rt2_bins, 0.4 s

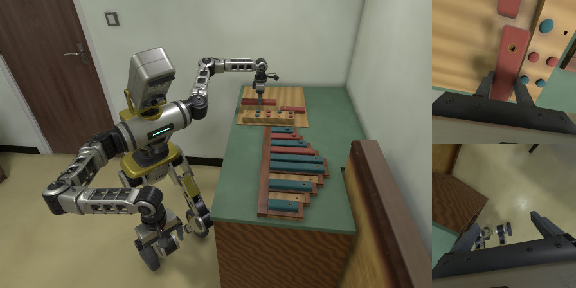R 502 -229 899, 0 0 -100, 0 -100 0, 110. L 1 671 868, 0 0 -100, 67 -74 0, 43. Base. Camera 1030 -365 1652, -66 45 -60, 61 79 -7

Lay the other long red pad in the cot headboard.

0 128 128 128 128 128 128 0 191 92 134 128 128 128 178 128 128 128
